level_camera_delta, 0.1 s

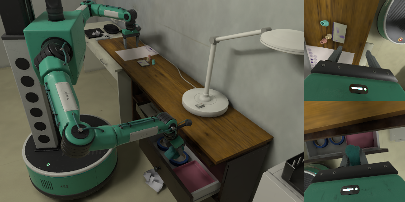R 140 841 871, 34 92 19, 48 1 -88, 28. L -131 640 1682, 1 100 0, -88 1 -48, 77. Camera 1080, 1 55 84, 100 -2 0

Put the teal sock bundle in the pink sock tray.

R525544492504500491499 L500500500500500500500
